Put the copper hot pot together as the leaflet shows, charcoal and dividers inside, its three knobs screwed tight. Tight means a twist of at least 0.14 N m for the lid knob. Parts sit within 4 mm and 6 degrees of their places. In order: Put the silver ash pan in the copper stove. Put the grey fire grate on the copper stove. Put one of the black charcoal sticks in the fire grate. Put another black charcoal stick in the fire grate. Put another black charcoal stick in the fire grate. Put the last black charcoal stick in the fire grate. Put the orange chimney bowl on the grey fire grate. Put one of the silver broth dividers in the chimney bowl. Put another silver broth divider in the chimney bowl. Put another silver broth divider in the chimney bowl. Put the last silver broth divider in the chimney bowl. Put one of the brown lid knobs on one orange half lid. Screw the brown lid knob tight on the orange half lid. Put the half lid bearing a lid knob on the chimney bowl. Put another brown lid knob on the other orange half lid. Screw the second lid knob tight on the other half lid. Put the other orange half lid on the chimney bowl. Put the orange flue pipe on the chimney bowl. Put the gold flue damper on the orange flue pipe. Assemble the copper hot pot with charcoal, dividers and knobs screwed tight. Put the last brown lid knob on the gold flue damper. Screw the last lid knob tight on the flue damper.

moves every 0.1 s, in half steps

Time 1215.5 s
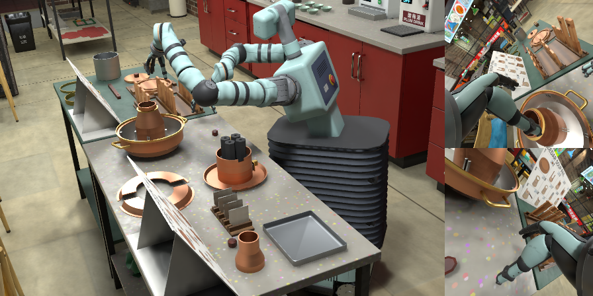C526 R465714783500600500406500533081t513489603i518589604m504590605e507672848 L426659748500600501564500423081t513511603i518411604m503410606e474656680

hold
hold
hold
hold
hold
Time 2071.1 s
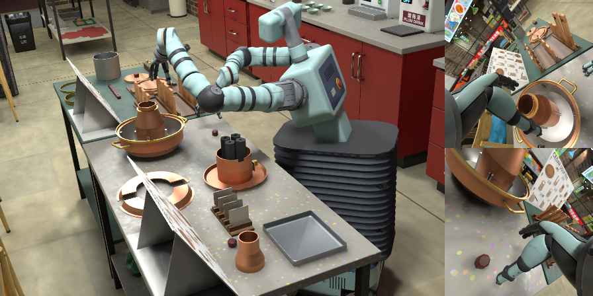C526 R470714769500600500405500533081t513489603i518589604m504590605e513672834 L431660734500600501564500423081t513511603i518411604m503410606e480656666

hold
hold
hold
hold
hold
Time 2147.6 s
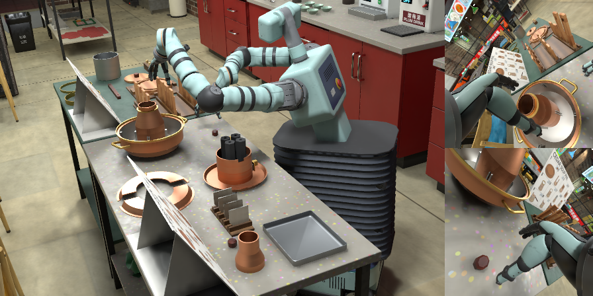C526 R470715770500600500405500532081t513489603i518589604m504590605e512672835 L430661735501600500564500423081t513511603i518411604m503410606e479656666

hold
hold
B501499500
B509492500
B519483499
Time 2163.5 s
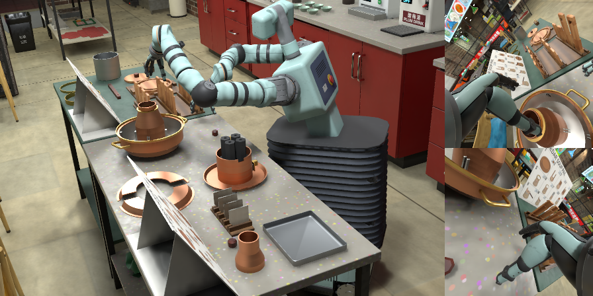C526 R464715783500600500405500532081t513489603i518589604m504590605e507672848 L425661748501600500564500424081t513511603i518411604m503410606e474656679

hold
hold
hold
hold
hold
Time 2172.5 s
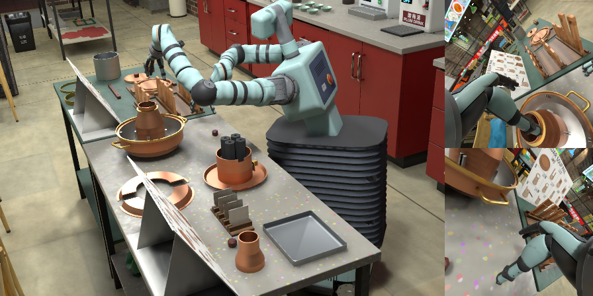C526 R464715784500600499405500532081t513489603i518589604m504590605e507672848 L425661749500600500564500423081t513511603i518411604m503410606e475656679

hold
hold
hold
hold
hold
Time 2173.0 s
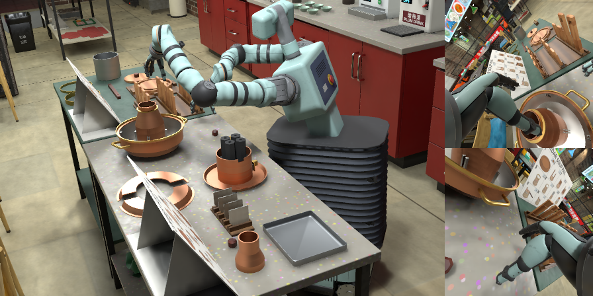C526 R464715784500600500405500532081t513489603i518589604m504590605e507672848 L424661749501600500564500423081t513511603i518411604m503410606e474656679

hold
hold
hold
hold
hold
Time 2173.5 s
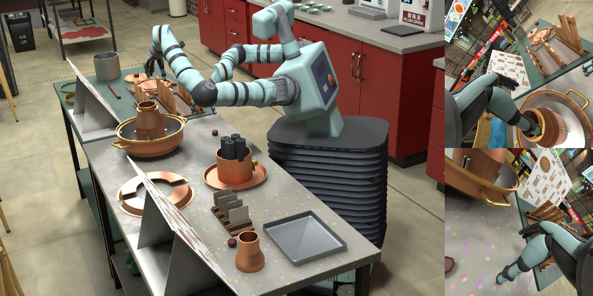C526 R464715783500600500405500532081t513489603i518589604m504590605e507672848 L425661748501600500564500423081t513511603i518411604m503410606e474656679

hold
hold
hold
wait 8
B495505500
B486515501
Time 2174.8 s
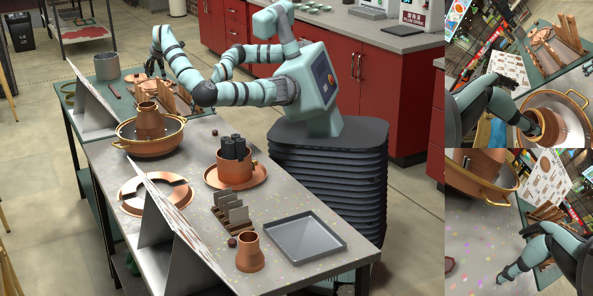C526 R465715783500600499405500532081t513489603i518589604m504590605e507672847 L425661748501600500564500423081t513511603i518411604m503410606e475656678

B479523502
B478524502
B484517501
hold
hold
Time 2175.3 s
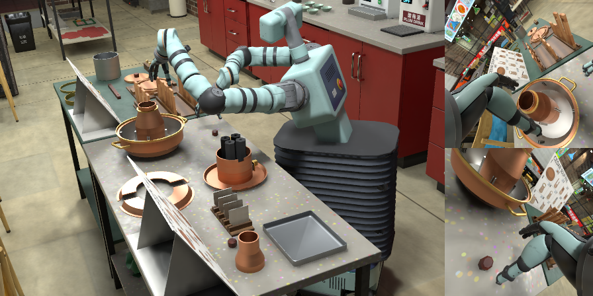C526 R470714768500600501405500532081t513489603i518589604m504590605e512673835 L430660732500600501565501424081t513511603i518411604m503410606e479656666

hold
hold
hold
hold
hold
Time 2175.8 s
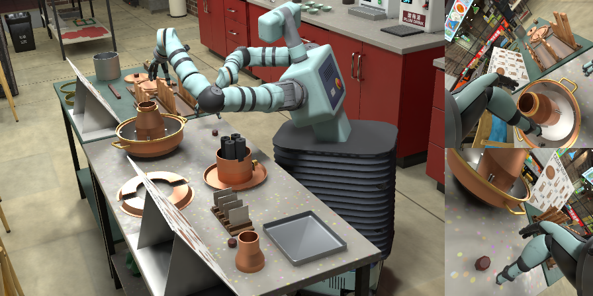C526 R469714769500600500405500532081t513489603i518589604m504590605e511672834 L430660733500600501565500424081t513511603i518411604m503410606e480656665

hold
hold
hold
hold
L504496499
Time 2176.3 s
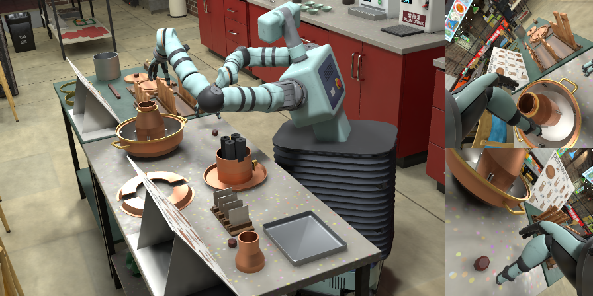C526 R469715770500600500405500532081t513489603i518589604m504590605e511672835 L430661734501600501565500424081t513511603i518411604m503410606e480656666

B501499500
B508493500
B518483500
B524476499
B523477499
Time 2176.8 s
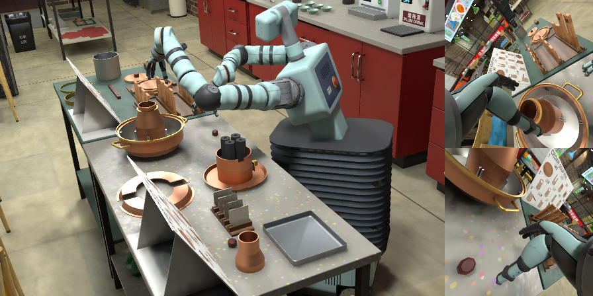C526 R466714776500600500405500532081t513489603i518589604m504590605e508673844 L427660740500600501565501424081t513511603i518411604m503410606e475656675

B515486499
hold
hold
hold
hold
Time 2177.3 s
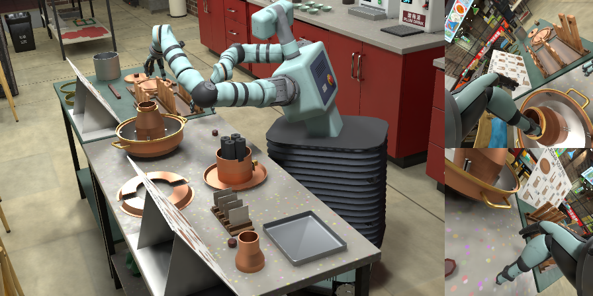C526 R464714782500600500405500532081t513489603i518589604m504590605e506672848 L425660746500600501565501424081t513511603i518411604m503410606e474656679

hold
hold
hold
hold
hold
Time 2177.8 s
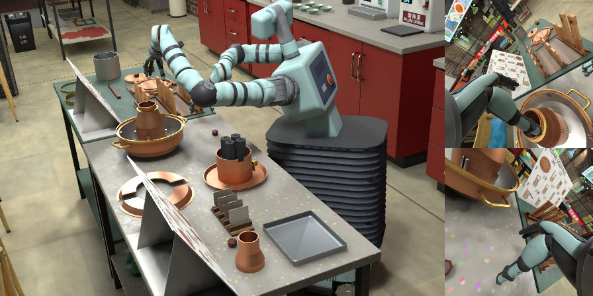C526 R463715783500600500405500532081t513489603i518589604m504590605e506672848 L424661748501600501565500424081t513511603i518411604m503410606e474656679

hold
hold
hold
hold
hold
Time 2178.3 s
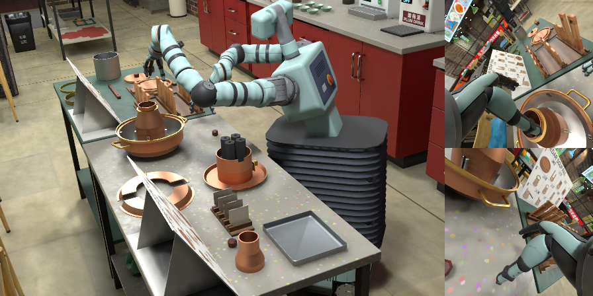C526 R463715783500600500405500532081t513489603i518589604m504590605e506672848 L424661748501600501565500424081t513511603i518411604m503410606e474656679

hold
hold
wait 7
B497503500
B488512500
B478521501
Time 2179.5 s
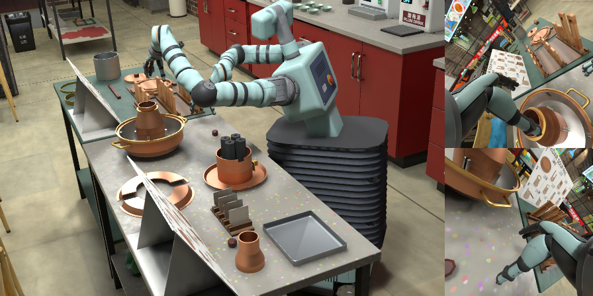C526 R464715782500600499405501532081t513489603i518589604m504590605e507672845 L424661747501600500564499424081t513511603i518411604m503410606e475656676

B474525501
B477522501
B487512500
hold
hold
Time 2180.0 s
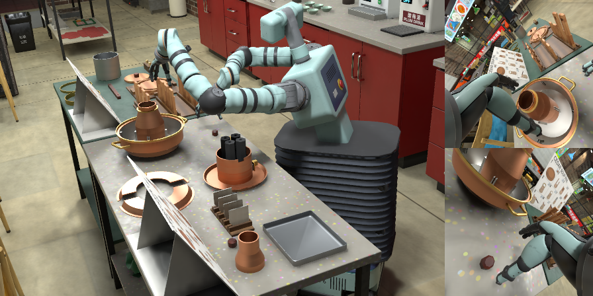C526 R470714767500600501405499532081t513489603i518589604m504590605e512673834 L431660731500600501565501424081t513511603i518411604m503410606e480656665

hold
hold
hold
hold
hold
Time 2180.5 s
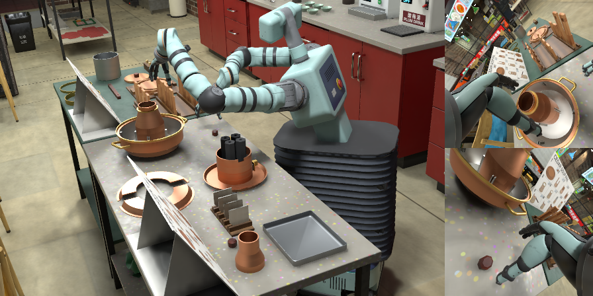C526 R470714768500600500405500532081t513489603i518589604m504590605e512672833 L431660732500600501565500424081t513511603i518411604m503410606e480656664

hold
hold
hold
hold
hold
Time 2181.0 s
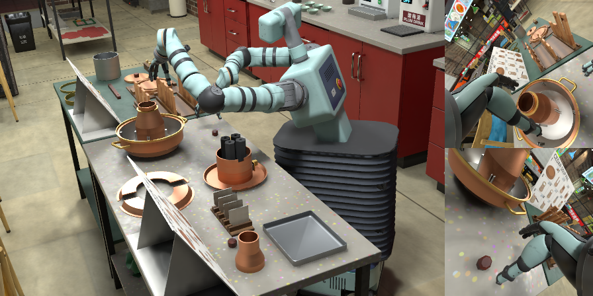C526 R470715769500600500405500532081t513489603i518589604m504590605e512672834 L430661733500600501565500424081t513511603i518411604m503410606e480656665

hold
B506494500
B516484499
B524476499
B526475498
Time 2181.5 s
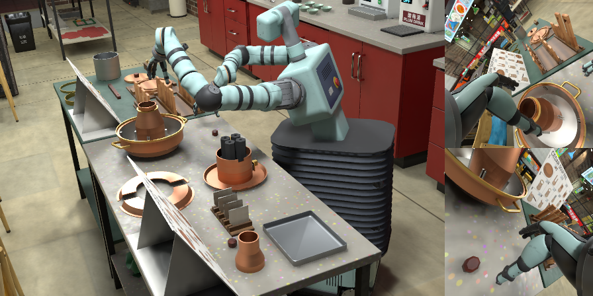C526 R467714777500600500405500532081t513489603i518589604m504590605e509673842 L427661741500600501565500424081t513511603i518411604m503410606e476656674

B520481499
hold
hold
hold
hold
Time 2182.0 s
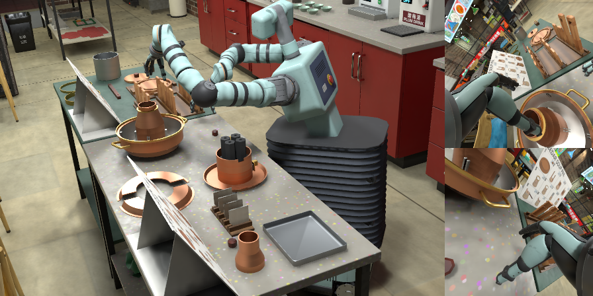C526 R464714782500600500405500532081t513489603i518589604m504590605e506672848 L425660747500600501564501424081t513511603i518411604m503410606e474656679

hold
hold
hold
hold
hold
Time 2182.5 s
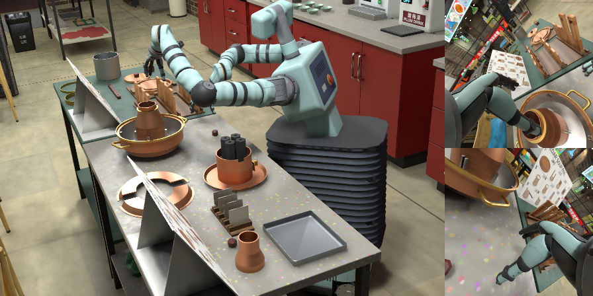C526 R464715784500600500405500532081t513489603i518589604m504590605e506672848 L424661748501600501564500423081t513511603i518411604m503410606e474656679

hold
hold
hold
hold
hold
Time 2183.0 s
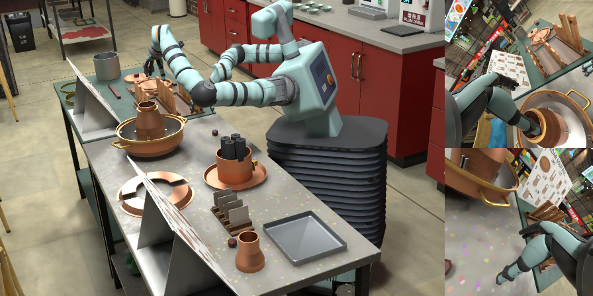C526 R464715784500600500405500532081t513489603i518589604m504590605e506672848 L424661748501600501564500423081t513511603i518411604m503410606e474656679

hold
hold
hold
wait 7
B494506500
B484516499
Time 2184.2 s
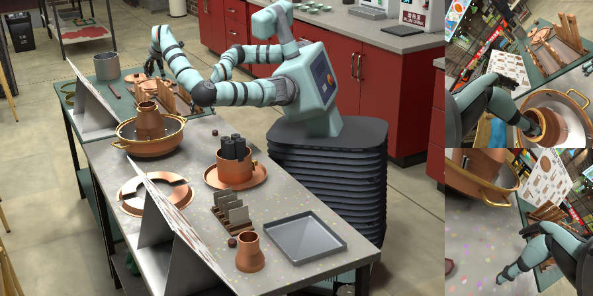C526 R464715782500600499405501532081t513489603i518589604m504590605e507672847 L424661747501600500564499423081t513511603i518411604m503410606e474656678

B477524499
B476526499
B481520499
hold
hold
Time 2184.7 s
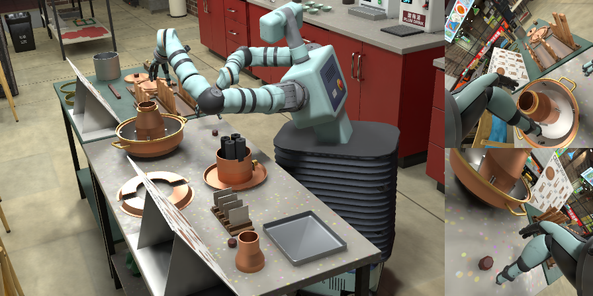C526 R470714768500600501405500533081t513489603i518589604m504590605e512673834 L430660733500600501564501423081t513511603i518411604m503410606e479656665

hold
hold
hold
hold
hold
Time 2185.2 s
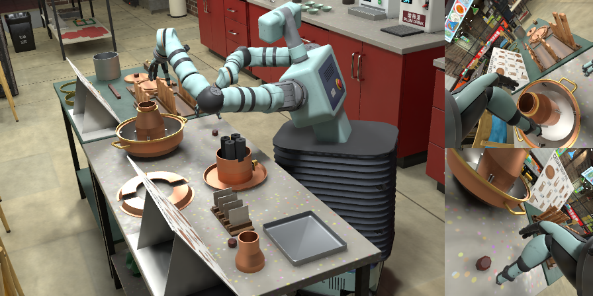C526 R470714769500600500405500533081t513489603i518589604m504590605e512672834 L430660733500600501564500423081t513511603i518411604m503410606e479656665

hold
hold
hold
hold
hold
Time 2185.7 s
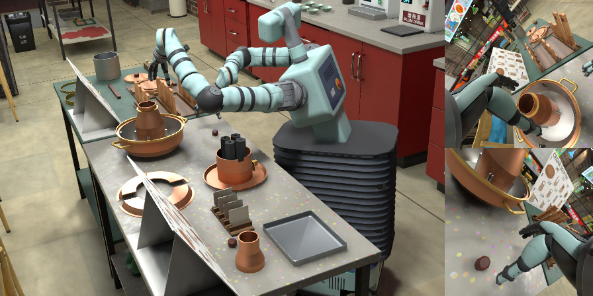C526 R469715769500600500406500533081t513489603i518589604m504590605e512672834 L430661734501600501564500423081t513511603i518411604m503410606e479656665

hold
B502497500
B510489501
B519480502
B524475502
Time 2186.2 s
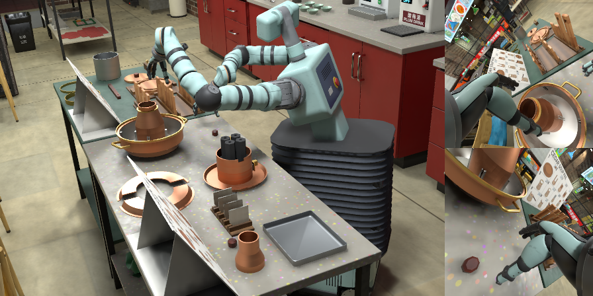C526 R467714777500600500405500532081t513489603i518589604m504590605e510673840 L427661741500600501564500424081t513511603i518411604m503410606e477656671

B522477502
B513486501
hold
hold
hold
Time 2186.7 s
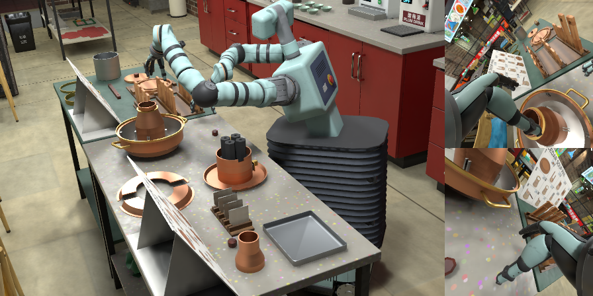C526 R464714783500600500405500532081t513489603i518589604m504590605e506672848 L425660747500600501565500424081t513511603i518411604m503410606e475656678

hold
hold
hold
hold
hold
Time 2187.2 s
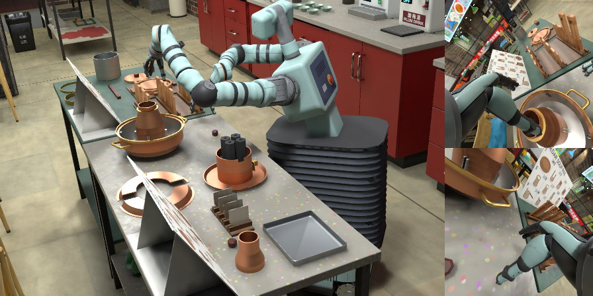C526 R464715783500600500405500532081t513489603i518589604m504590605e506672848 L424661748501600501565500424081t513511603i518411604m503410606e474656679

hold
hold
hold
hold
hold
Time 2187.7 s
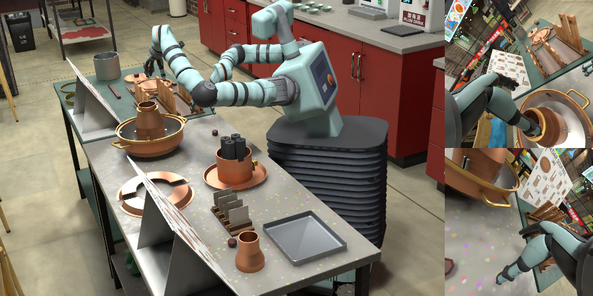C526 R464715783500600500405500532081t513489603i518589604m504590605e506672848 L424661748501600501565500424081t513511603i518411604m503410606e474656679

hold
hold
hold
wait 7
B498502500
B490509500
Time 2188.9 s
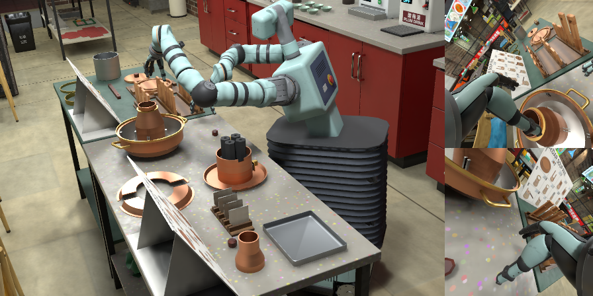C526 R464715783500600500405500532081t513489603i518589604m504590605e506672847 L425661747501600500565500424081t513511603i518411604m503410606e474656678

B480518499
B475523499
B477521499
B487512500
hold
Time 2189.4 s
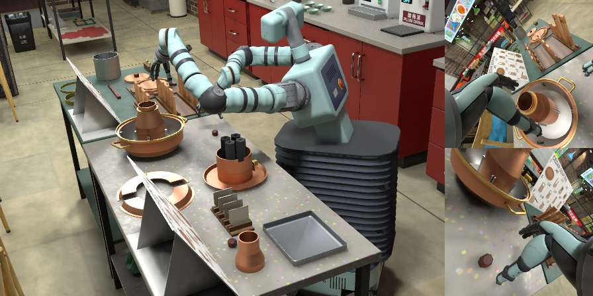C526 R471714768500600501405499532081t513489603i518589604m504590605e513672835 L432660732500600501565501424081t513511603i518411604m503410606e480656666

hold
hold
hold
hold
hold
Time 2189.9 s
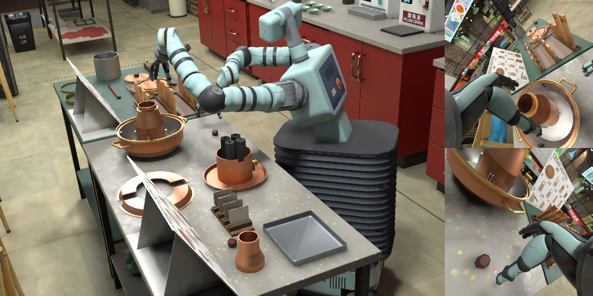C526 R470714770500600500405500532081t513489603i518589604m504590605e512672835 L431660734500600501564500424081t513511603i518411604m503410606e480656666

hold
hold
hold
hold
hold
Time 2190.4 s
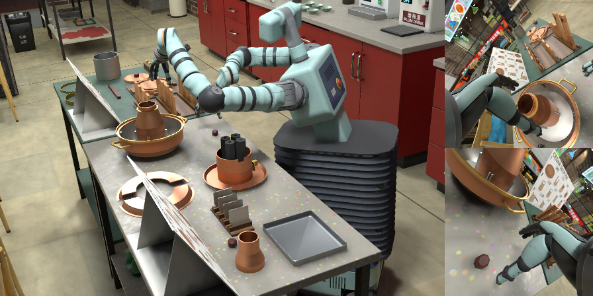C526 R470715770500600500405500532081t513489603i518589604m504590605e512672835 L431661735501600501564500424081t513511603i518411604m503410606e480656666

hold
B501499500
B509492500
B519482501
B526476502
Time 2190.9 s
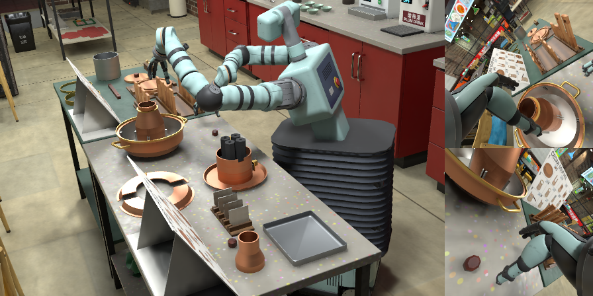C526 R467714776500600500405500532081t513489603i518589604m504590605e510673840 L428661740500600501565500424081t513511603i518411604m503410606e478656671

B525478501
B516485500
hold
hold
hold
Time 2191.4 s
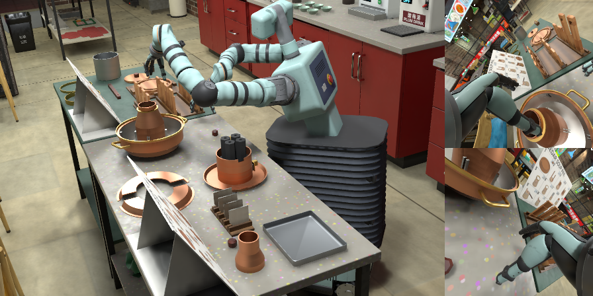C526 R464714783500600500405500532081t513489603i518589604m504590605e506672848 L425660747500600501565501424081t513511603i518411604m503410606e474656679

hold
hold
hold
hold
hold
